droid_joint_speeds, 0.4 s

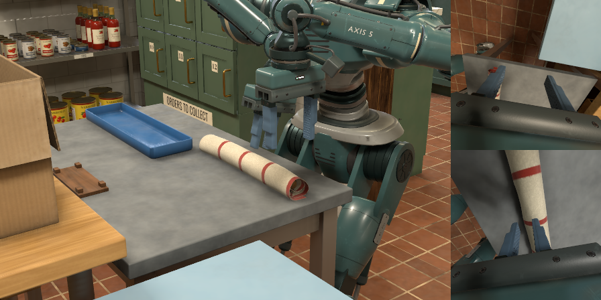R joints 119 -8 -115 116 -86 61 40, 301 54 61, 24 -5 -97, 95 -19 25, 23. L joints 89 54 -74 100 92 -106 124, 464 273 168, 0 1 -100, 98 -20 0, 69. Torso joints 361. Base. Camera 1234 925 517, -65 -68 -35, -72 69 -2

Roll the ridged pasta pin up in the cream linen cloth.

[-0.05, 0.17, -0.07, -0.18, 0.03, 0.01, -0.36, 0.79, 0.00, 0.00, 0.00, 0.00, 0.00, 0.00, 0.00, 0.37, 0.000, 0.000, 0.000, 0.000]
